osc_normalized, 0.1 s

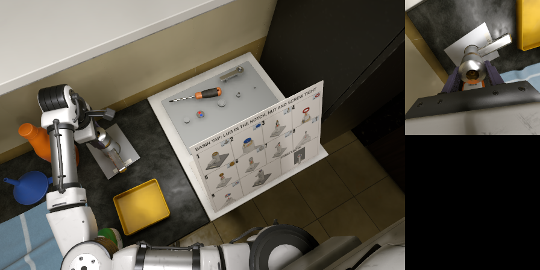R 760 252 141, -1 -2 -100, -99 16 1, 54. Base. Camera 339 104 871, 34 -17 -92, -48 -88 -1

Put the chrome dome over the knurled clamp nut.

[0.006, 0.001, -0.014, 0.000, 0.000, 0.000, 0.20, 0.000, 0.000, 0.000]
